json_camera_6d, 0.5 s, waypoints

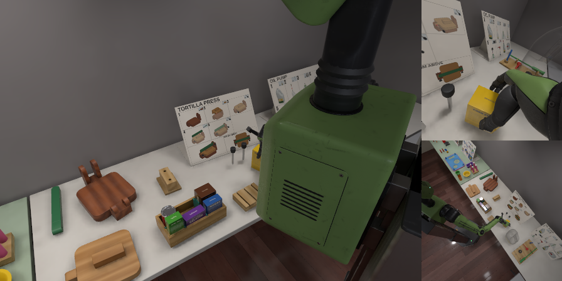R 249 50 1307, -16 68 72, 64 -48 60, 72, tips 15 3 125, 24 90 126, 6 90 126, -10 41 66. Base. Camera 1668, -3 -81 -59
{"arm": {"position": [0.249, 0.050, 1.307], "rotation": [-0.749, -0.557, 0.358, 0.642, -0.477, 0.600], "gripper": 0.072, "thumb": [0.015, 0.003, 0.125], "index": [0.024, 0.090, 0.126], "middle": [0.006, 0.090, 0.126], "ring": [-0.010, 0.041, 0.066]}, "base": [0.000, 0.000, 0.000]}

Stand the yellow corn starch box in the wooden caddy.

{"arm": {"position": [0.249, 0.050, 1.307], "rotation": [-0.749, -0.557, 0.358, 0.642, -0.477, 0.600], "gripper": 0.057, "thumb": [0.015, 0.010, 0.125], "index": [0.023, 0.082, 0.126], "middle": [0.006, 0.080, 0.126], "ring": [-0.010, 0.041, 0.065]}, "base": [0.000, 0.000, -0.001]}
